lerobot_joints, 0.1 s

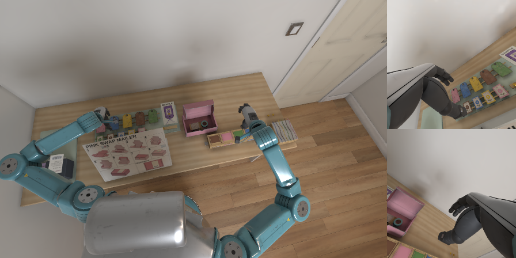R joints 74 46 -48 107 56 -72 30, 569 -195 415, 29 10 -95, 89 33 31, 55, tips 15 12 124, 21 82 125, 4 82 126. L joints 63 90 -54 129 57 -86 79, 395 446 314, 0 0 -100, -77 -64 0, 71, tips 15 -4 125, 22 -89 126, 4 -89 125. Torso joints 406. Base. Camera 125 -81 1151, 40 11 -91, 30 -95 2
{"right_j1.pos": 74.5, "right_j2.pos": 46.3, "right_j3.pos": -48.2, "right_j4.pos": 106.6, "right_j5.pos": 55.9, "right_j6.pos": -72.5, "right_j7.pos": 30.3, "right_grip.pos": 58, "right_thumb_x.pos": 14.9, "right_thumb_y.pos": 11.8, "right_thumb_z.pos": 124.4, "right_index_x.pos": 20.9, "right_index_y.pos": 81.8, "right_index_z.pos": 125.2, "right_middle_x.pos": 3.9, "right_middle_y.pos": 82.5, "right_middle_z.pos": 125.6, "left_j1.pos": 62.8, "left_j2.pos": 89.8, "left_j3.pos": -54.3, "left_j4.pos": 128.6, "left_j5.pos": 56.9, "left_j6.pos": -86.3, "left_j7.pos": 78.8, "left_grip.pos": 73, "left_thumb_x.pos": 15.1, "left_thumb_y.pos": -3.8, "left_thumb_z.pos": 124.6, "left_index_x.pos": 21.6, "left_index_y.pos": -89.4, "left_index_z.pos": 125.9, "left_middle_x.pos": 4.1, "left_middle_y.pos": -89.3, "left_middle_z.pos": 125.5, "t1.pos": 406.5, "forward.pos": 0.0, "left.pos": 0.0, "turn_left.pos": 0.0}

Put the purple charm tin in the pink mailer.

{"right_j1.pos": 74.4, "right_j2.pos": 46.5, "right_j3.pos": -48.1, "right_j4.pos": 106.5, "right_j5.pos": 56.1, "right_j6.pos": -72.3, "right_j7.pos": 30.1, "right_grip.pos": 58, "right_thumb_x.pos": 14.7, "right_thumb_y.pos": 11.4, "right_thumb_z.pos": 124.7, "right_index_x.pos": 21.3, "right_index_y.pos": 81.6, "right_index_z.pos": 125.1, "right_middle_x.pos": 3.9, "right_middle_y.pos": 82.7, "right_middle_z.pos": 125.6, "left_j1.pos": 62.9, "left_j2.pos": 89.5, "left_j3.pos": -54.2, "left_j4.pos": 128.7, "left_j5.pos": 56.8, "left_j6.pos": -86.8, "left_j7.pos": 78.9, "left_grip.pos": 74, "left_thumb_x.pos": 14.7, "left_thumb_y.pos": -3.8, "left_thumb_z.pos": 124.6, "left_index_x.pos": 21.6, "left_index_y.pos": -89.6, "left_index_z.pos": 125.9, "left_middle_x.pos": 4.1, "left_middle_y.pos": -89.8, "left_middle_z.pos": 125.6, "t1.pos": 406.5, "forward.pos": -19.7, "left.pos": 44.7, "turn_left.pos": -0.1}
